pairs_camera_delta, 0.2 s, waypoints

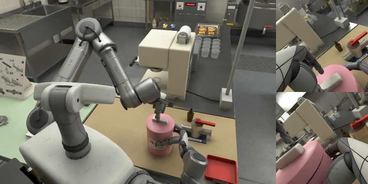R 129 194 989, -77 -10 63, 59 -49 64, 104, tips 7 -26 126, 25 103 136, 7 102 136, -11 101 132. L 102 102 924, 3 81 59, -41 55 -73, 24, tips 14 -23 134, 17 -78 135, 7 -47 80, -11 -43 71. Base. Camera 854, -4 -81 -59

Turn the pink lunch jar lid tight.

R: position x=+0 y=+0 z=+0 rotation rx=+0.3 ry=+0.0 rz=-0.1 grip=-5 thumb thumb_x=-7 thumb_y=+19 thumb_z=+5 index index_x=-1 index_y=-25 index_z=+1 middle middle_x=-1 middle_y=-20 middle_z=-1 ring ring_x=+0 ring_y=-5 ring_z=+0 | L: position x=-1 y=+2 z=+1 rotation rx=+0.2 ry=+0.0 rz=+0.2 grip=-1 thumb thumb_x=+0 thumb_y=+0 thumb_z=+0 index index_x=-1 index_y=+2 index_z=+0 middle middle_x=+0 middle_y=+0 middle_z=+0 ring ring_x=+0 ring_y=+0 ring_z=+0 | base forward=+0 left=+0 turn_left=+0.0
